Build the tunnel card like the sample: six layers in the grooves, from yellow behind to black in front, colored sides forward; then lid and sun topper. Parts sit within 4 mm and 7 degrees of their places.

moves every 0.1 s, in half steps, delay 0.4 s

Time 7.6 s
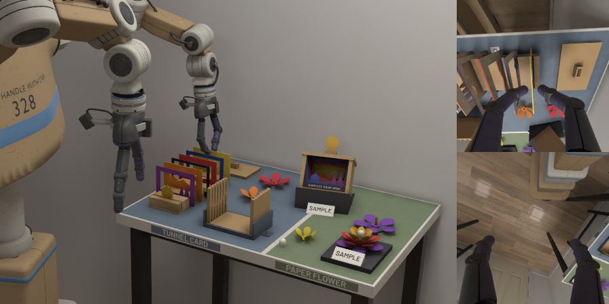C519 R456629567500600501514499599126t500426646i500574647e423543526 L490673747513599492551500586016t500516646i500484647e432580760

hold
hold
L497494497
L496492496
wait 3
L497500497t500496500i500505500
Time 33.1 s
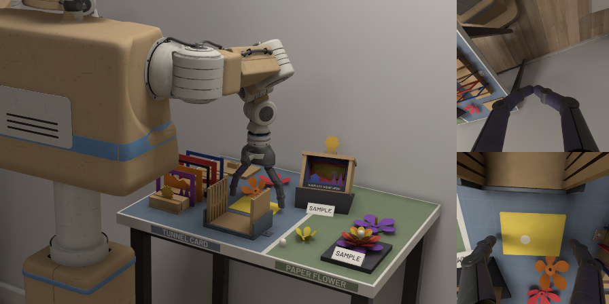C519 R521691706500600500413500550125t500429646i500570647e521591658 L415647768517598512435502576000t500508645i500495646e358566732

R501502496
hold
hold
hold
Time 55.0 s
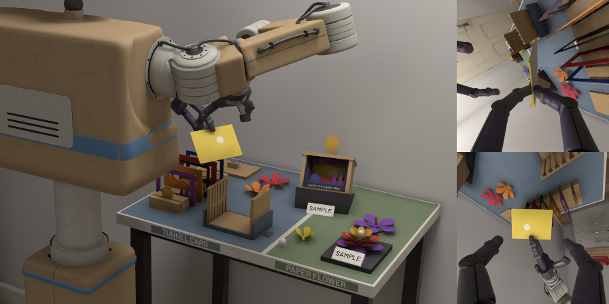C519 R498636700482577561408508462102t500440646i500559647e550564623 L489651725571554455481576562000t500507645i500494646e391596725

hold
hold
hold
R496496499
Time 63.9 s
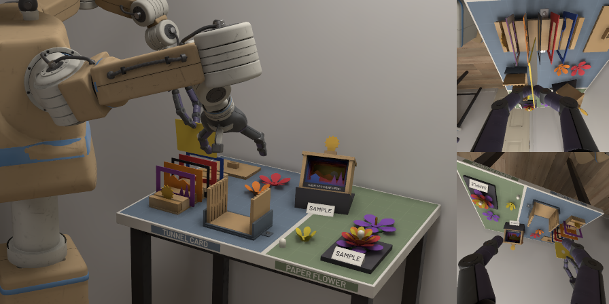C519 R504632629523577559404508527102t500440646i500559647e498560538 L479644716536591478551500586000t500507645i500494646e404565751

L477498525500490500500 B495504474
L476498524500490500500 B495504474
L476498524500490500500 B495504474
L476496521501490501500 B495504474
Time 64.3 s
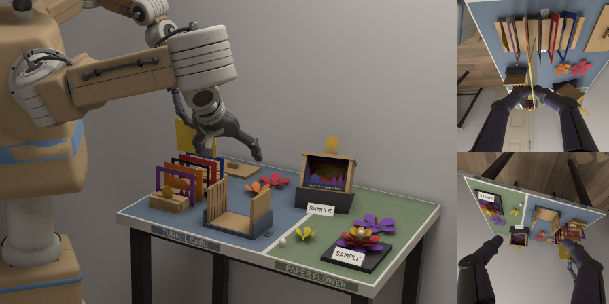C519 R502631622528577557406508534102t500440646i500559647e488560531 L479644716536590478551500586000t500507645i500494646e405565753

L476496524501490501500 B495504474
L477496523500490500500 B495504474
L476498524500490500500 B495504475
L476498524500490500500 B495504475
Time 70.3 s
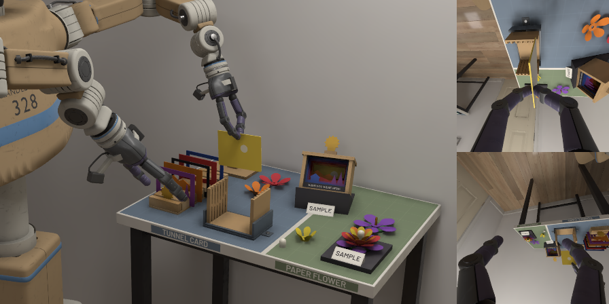C519 R470632576554577534438508578102t500440646i500559647e409560506 L508642687534588467553511584000t500507645i500494646e448569752

hold
hold
hold
hold
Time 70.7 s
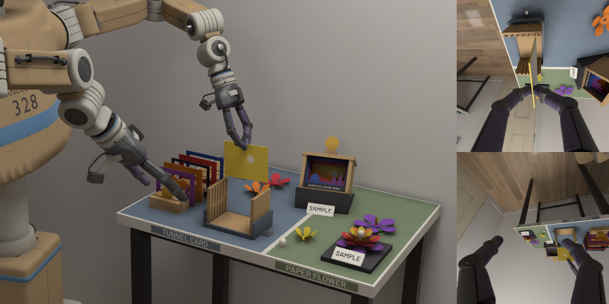C519 R470632576554577534438508578102t500440646i500559647e409560506 L511647684534587466553512584000t500507645i500494646e452571748

L499496499
L498496496
hold
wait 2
L497500500499500499500
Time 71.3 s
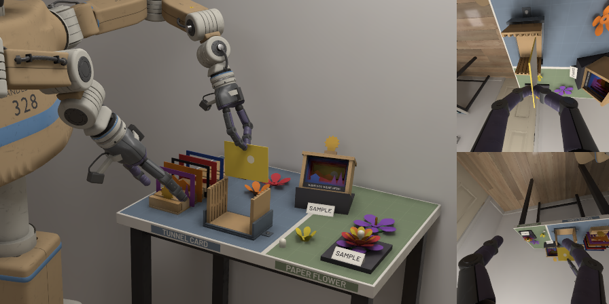C519 R470632576554577534438508578102t500440646i500559647e409560506 L511647684535587466553512584000t500507645i500494646e452571748

L497504503
L497508503497500497500
L499508501
L497508500
L497510500
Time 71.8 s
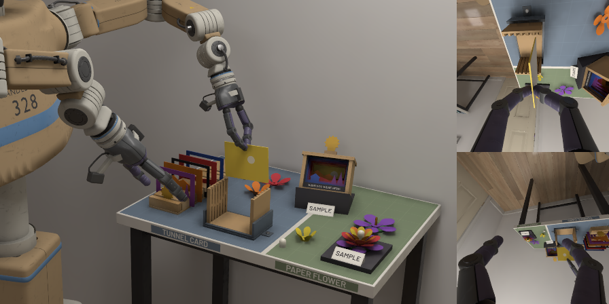C519 R470632576554577534438508578102t500440646i500559647e409560506 L511647684535587465553512584000t500507645i500494646e452572748

L494506500
L490500502
L488496505
L492498503503500503500
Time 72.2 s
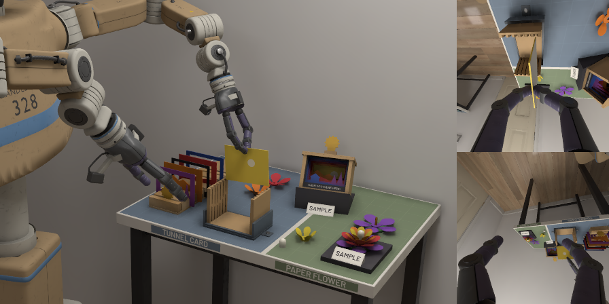C519 R470632576554577534438508578102t500440646i500559647e409560506 L511649684536586464553513584000t500507645i500494646e451573749

L501502499505500507500
L504506496506500508500
L501508496
L500508497
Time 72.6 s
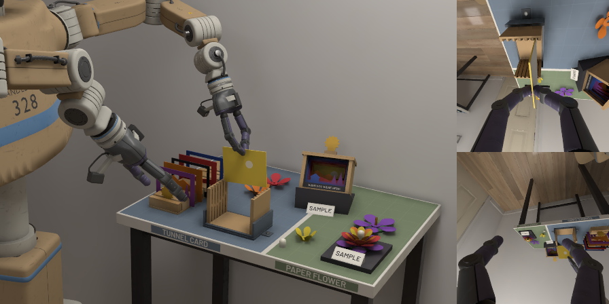C519 R470632576554577534438508578102t500440646i500559647e409560506 L510650685536586464553513584000t500507645i500494646e450574750

L499508499501500501500
L499508499
L501508499
L501508499501500501500
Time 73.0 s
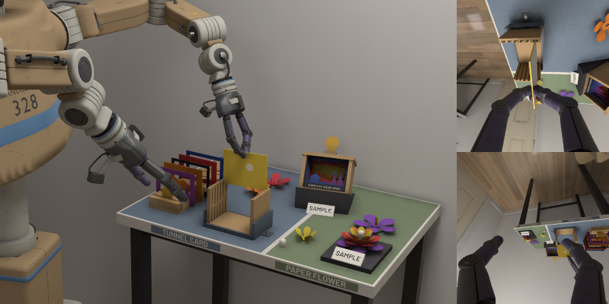C519 R470632576554577534438508578102t500440646i500559647e409560506 L511652684532589467553512584000t500507645i500494646e453573747

L500508497
L499508499
L499508499500500500500
L499510499
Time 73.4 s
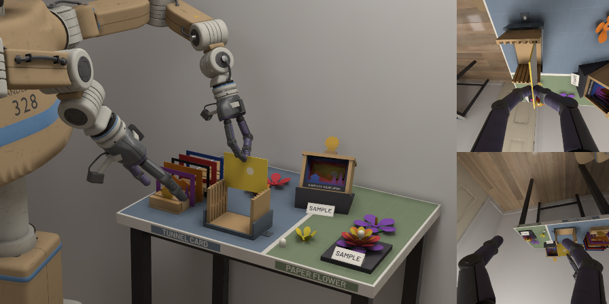C519 R470632576554577534438508578102t500440646i500559647e409560506 L511655684531589468553512584000t500507645i500494646e454574746

L499510499
L497508500
L497508500500500500500
L497510500
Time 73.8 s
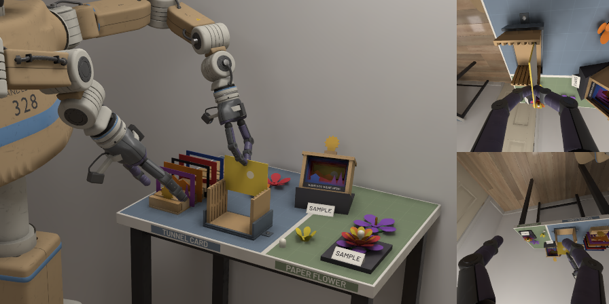C519 R470632576554577534438508578102t500440646i500559647e409560506 L512657684530590468553512584000t500507645i500494646e455575745

L497510500
L497508500
L499508499
L499508499
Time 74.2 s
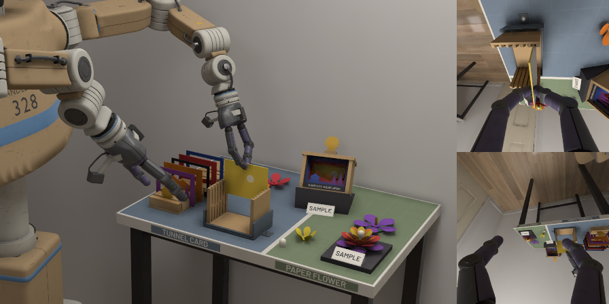C519 R470632576554577534438508578102t500440646i500559647e409560506 L512659684530590468553512584000t500507645i500494646e455576744

L496508499
L496510499
L497510500e507500490
L497508500
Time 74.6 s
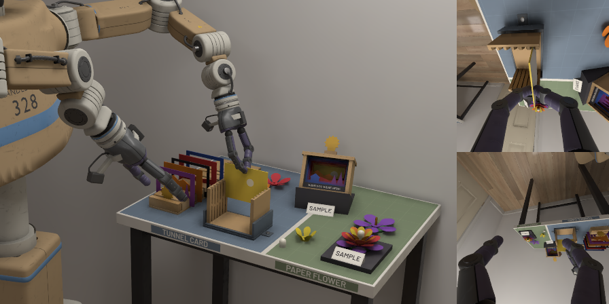C519 R470632576554577534438508578102t500440646i500559647e409560506 L512662684530590468552512584000t500507645i500494646e456578744

L499506499
L499508499
L497510500
L497510500
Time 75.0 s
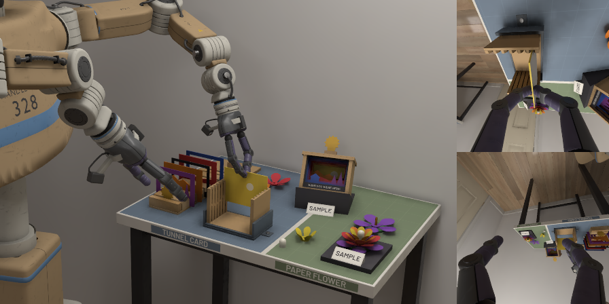C519 R470632576554577534438508578102t500440646i500559647e409560506 L512665684530590468553512584000t500507645i500494646e456578743

L497508500
L497508500
L497508500
L497510500
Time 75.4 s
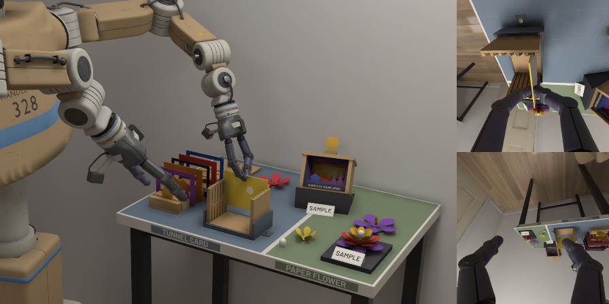C519 R470632576554577534438508578102t500440646i500559647e409560506 L512667684530590468553512584000t500507645i500494646e457579743

L497510500
L497508500
L497508500
L497510500
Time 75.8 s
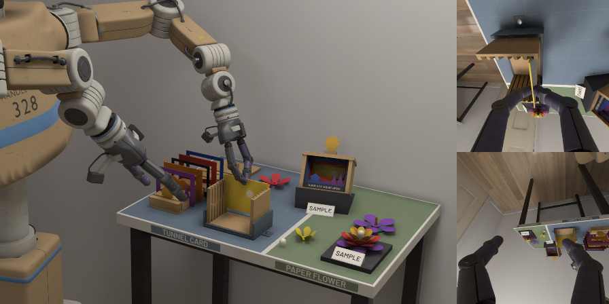C519 R470632576554577534438508578102t500440646i500559647e409560506 L512669684530590468553512584000t500507645i500494646e457580743

hold
hold
hold
Lt500494498i500508497
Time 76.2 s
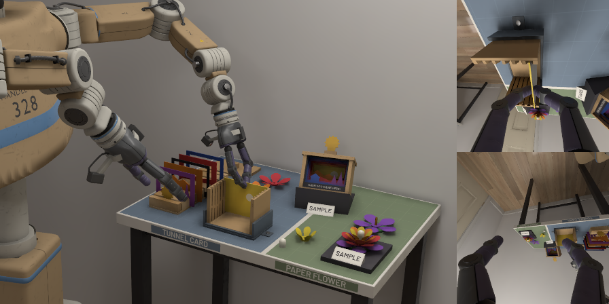C519 R470632576554577534438508578102t500440646i500559647e409560506 L512672684530590468553512584000t500507645i500494646e457582742

L499494499t500499500i500501500
Lt500502500i500498500
L497488500t500504500i500496500
L494466500t500508499i500492499
L490444505501500501500t500508500i500491500
L465444525506500505500t500505500i500494500
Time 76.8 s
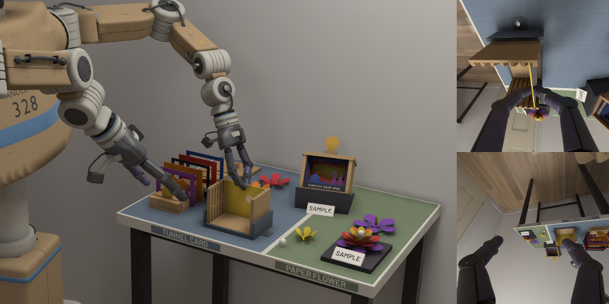C519 R470632576554577534438508578102t500440646i500559647e409560506 L512673684530590468553512584000t500508646i500493647e457582742

L436460547510500509500
L419476564515500511500e464474537
L412490569516500512500e462482536
L409496569518500513500
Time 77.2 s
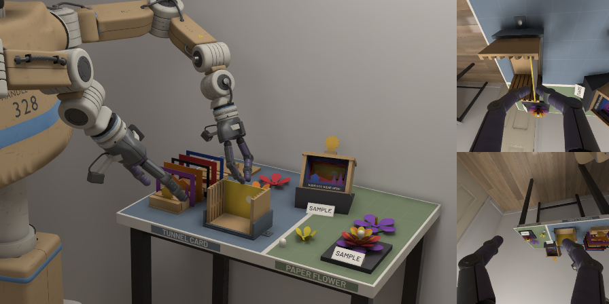C519 R470632576554577534438508578102t500440646i500559647e409560506 L511667684530590468552512584011t500515645i500487646e456579744

L408500570518500513500
L409500572518500513500
L412504569518498513500
L431526553513498512500
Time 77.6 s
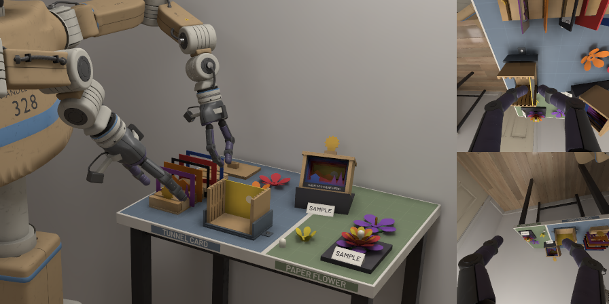C519 R470631576554577534438508578102t500440646i500559647e409560506 L497661696524594476552508585016t500517646i500484647e448575752

L451548537510500509500
L473554519
L489546506
L497524500
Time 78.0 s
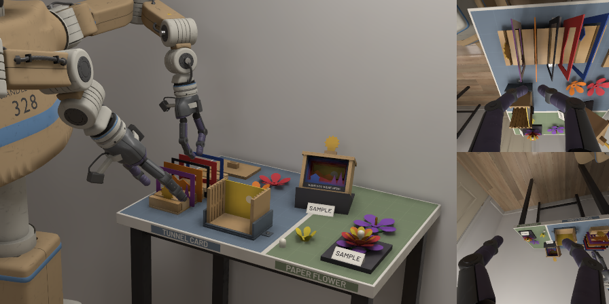C519 R470632576554577534438508578102t500440646i500559647e409560506 L478662711517598488551502586016t500517646i500484647e438576760

hold
L496498499
hold
Lt500496500i500505500
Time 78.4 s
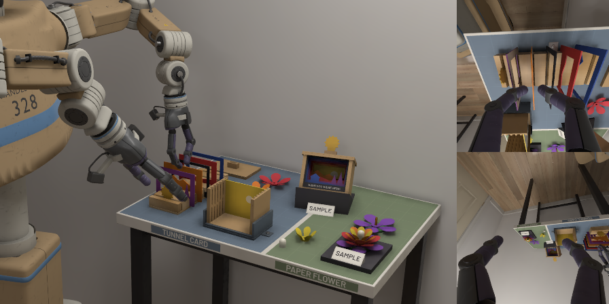C519 R470632576554577534438508578102t500440646i500559647e409560506 L472672716512599492551501586016t500517646i500484647e436580762

L499498499
L499500499t500496500i500505500
L497500497t500496500i500505500
Lt500496500i500505500
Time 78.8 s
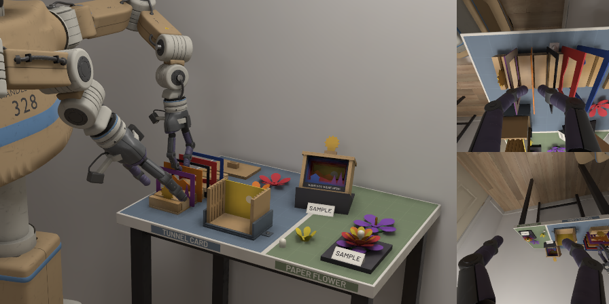C519 R470632576554577534438508578102t500440646i500559647e409560506 L472673716512599492551500586016t500517646i500484647e437580761

Lt500496500i500505500
Lt500496501i500505500
Lt500496501
L499492499t500498499i500505498
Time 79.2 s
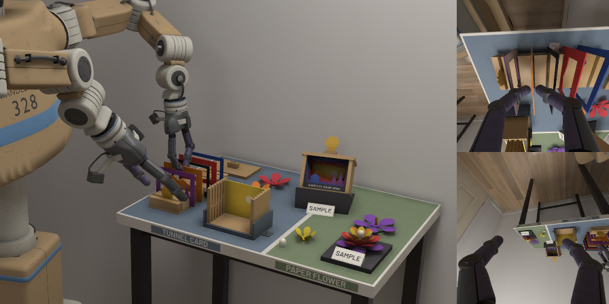C519 R470632576554577534438508578102t500440646i500559647e409560506 L472674716512599492551500586006t500512646i500489647e437581761

L501474499t500495496i500511494
L504450496t500491494i500517491
L509422492
L513404488t500489495
